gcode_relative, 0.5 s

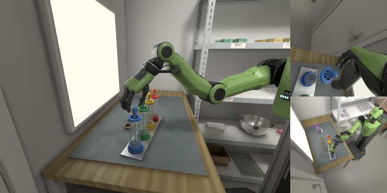R 730 -23 217, 19 -25 -95, 76 65 -2, 44, tips 15 18 124, 23 76 125, 6 76 125, -10 40 65. Base. Camera 713 442 412, -5 -95 -32, -100 5 0

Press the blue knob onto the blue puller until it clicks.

G91 G1 X-54.2 Y-12.3 Z58.2 A-0.4 B2.1 C0.2 S44.4
